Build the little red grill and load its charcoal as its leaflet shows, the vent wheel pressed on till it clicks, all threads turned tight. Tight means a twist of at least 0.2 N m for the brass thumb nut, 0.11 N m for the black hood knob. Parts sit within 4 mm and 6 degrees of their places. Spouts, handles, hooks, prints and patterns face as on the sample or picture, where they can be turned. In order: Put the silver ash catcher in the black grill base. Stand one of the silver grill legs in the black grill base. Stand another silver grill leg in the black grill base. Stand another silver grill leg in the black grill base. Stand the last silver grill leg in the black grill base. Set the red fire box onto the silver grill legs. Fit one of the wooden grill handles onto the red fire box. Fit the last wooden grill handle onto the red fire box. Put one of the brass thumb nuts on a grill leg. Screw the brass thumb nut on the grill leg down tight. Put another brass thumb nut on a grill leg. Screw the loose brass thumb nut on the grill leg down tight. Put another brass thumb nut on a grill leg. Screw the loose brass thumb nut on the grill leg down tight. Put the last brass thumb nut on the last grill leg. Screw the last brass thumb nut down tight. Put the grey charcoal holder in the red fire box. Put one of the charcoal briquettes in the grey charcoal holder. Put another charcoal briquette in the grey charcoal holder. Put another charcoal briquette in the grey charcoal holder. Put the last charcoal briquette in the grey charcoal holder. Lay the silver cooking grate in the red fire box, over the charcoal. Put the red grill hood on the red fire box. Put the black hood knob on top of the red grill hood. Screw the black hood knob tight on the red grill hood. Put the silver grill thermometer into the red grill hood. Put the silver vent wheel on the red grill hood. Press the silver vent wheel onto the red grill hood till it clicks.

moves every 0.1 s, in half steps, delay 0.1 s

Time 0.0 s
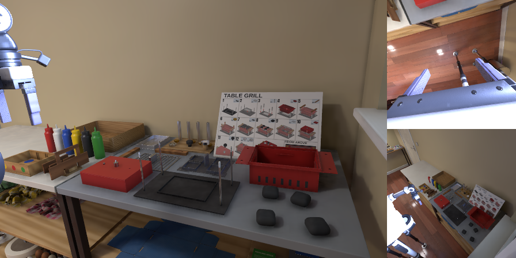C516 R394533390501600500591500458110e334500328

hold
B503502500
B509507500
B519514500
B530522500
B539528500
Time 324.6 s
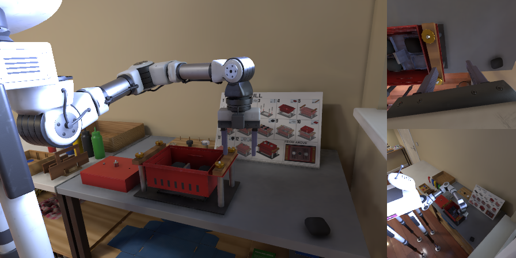C516 R531571406500600499597500475068e457513463

R582548428501490498500
R582546428499490497500
R582546428499488497500
R582548428500488500500
R582548428500488500500
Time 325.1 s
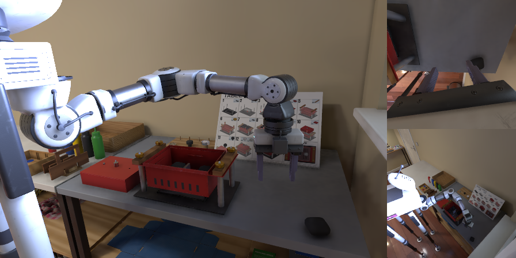C516 R554584386500600499599500486068e483520443

R578544433501490498500
R569540440501492498500
R551530455501494498500
R534520472
R517510489499498497500
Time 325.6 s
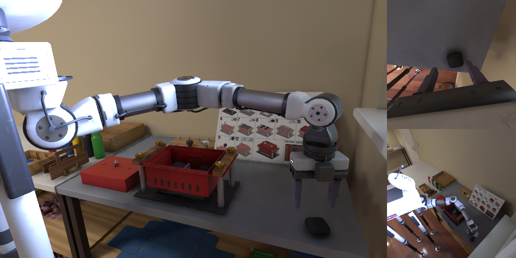C516 R568592373500600500600500493068e495526427

R508504496
hold
R500500500500500500500
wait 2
R502516501
R502532501
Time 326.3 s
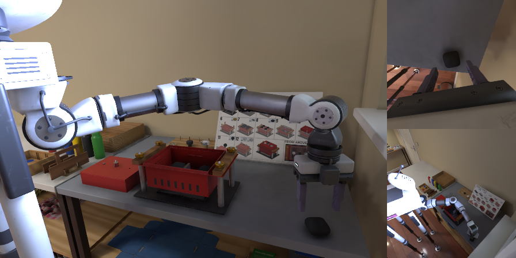C516 R569593372500600499600500493068e496527424

R500548500
R500554500
R500548500
R502532501
R500516500
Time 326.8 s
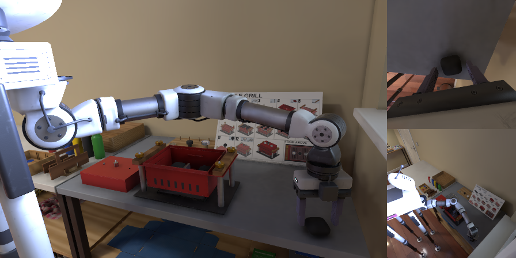C516 R569603372500600499600500493068e496532424

hold
R500500500
R500498500500500500460
R500498500500500500460
R500500500500500500460
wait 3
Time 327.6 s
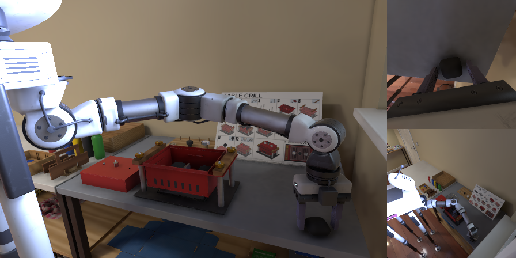C516 R570605372500600499600500493068e496533424

hold
R500500500500500500460
R500500500500500500460
R500500500500500500490
R500500500500500500490
R500500500500500500490
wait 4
R500480500
R497460503
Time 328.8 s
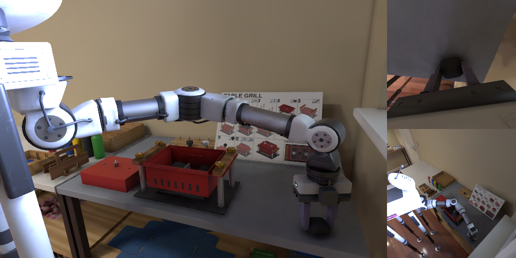C516 R570604372500600499600500493047e496533424

R484440522500504500500
R468434542500508500500
R455430560500510500500
R446432566500512500500
R442434571499512502500
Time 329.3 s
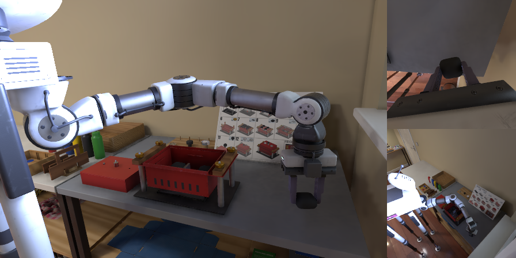C516 R563590381501600499599499488047e491525433

R442436572499512502500
R437440573499512502500e435474568
R434442572502512501500
R427448567502512501500
R422452561500512500500
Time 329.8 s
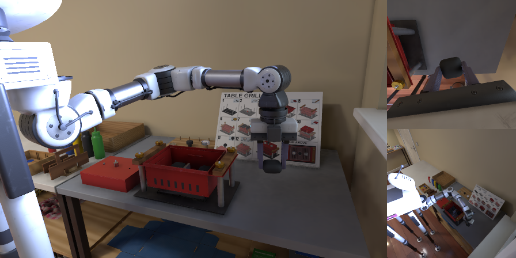C516 R547575399501600500597499477047e476517450

R414460556499512502500
R406466549499510502500
R399478538499510502500
R394486527499512502500
R390496522500512500500
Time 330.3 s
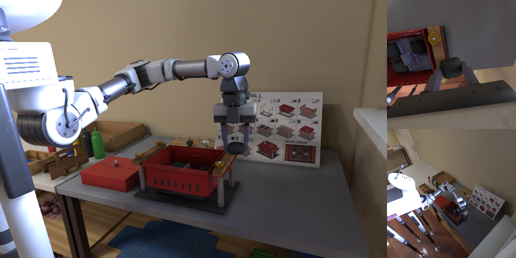C516 R522566411501600499594499467047e449512466

R391504518500512500500
R400516512499510502500
R416522510499510502500
R442528507
R469526504500504500500
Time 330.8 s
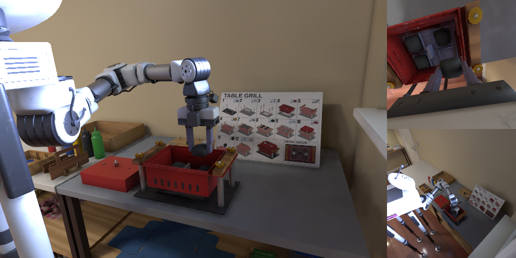C516 R500569415501600499591499459047e432513473

R489518500
hold
hold
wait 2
R502518501
R502538501
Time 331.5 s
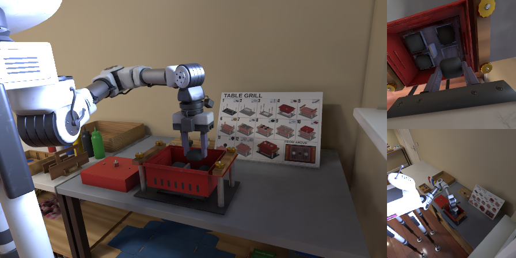C516 R498572415501600499591499458047e428515474

R500560500
R500572500502502501500
R500570500
R500556500
R500538500
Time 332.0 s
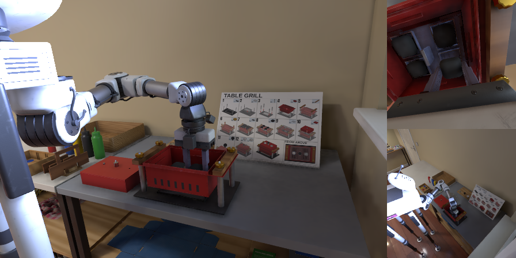C516 R498587415500600500591500458047e430523474

R500526500
R500518500
R500516500
hold
hold
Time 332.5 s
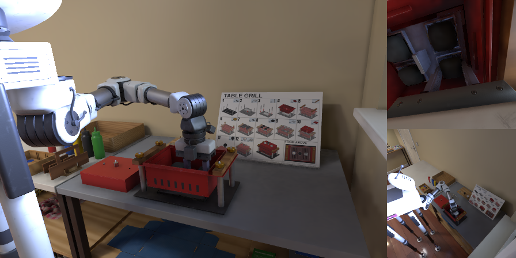C516 R498593415501600500591499458047e430525475

R500500500
hold
hold
R500500500500500500510
R500500500500500500507
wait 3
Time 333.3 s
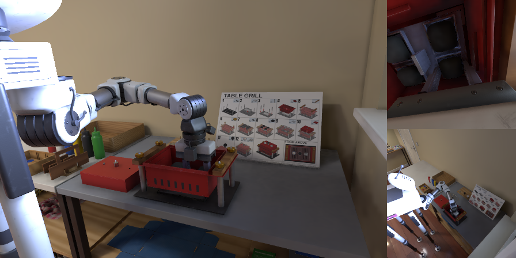C516 R498593415501600500591499458054e430525475

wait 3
R500480500
R499454502
R496424511e481468499
R491406524500500500478e466464500
R484406550
R475416574
